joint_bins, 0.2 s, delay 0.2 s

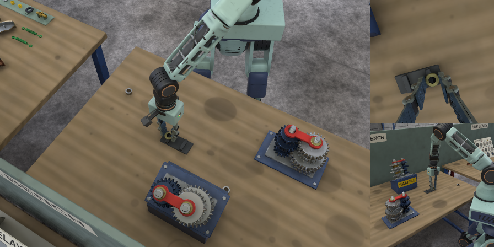R joints -2 51 -40 101 45 45 -34, 479 -230 33, 1 1 -100, -46 -89 -1, 30. Torso joints 380. Base. Camera 1111 -132 1131, -52 -3 -85, -6 100 0

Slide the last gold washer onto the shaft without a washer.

110 118 121 135 123 132 142 38 128 128 128 128
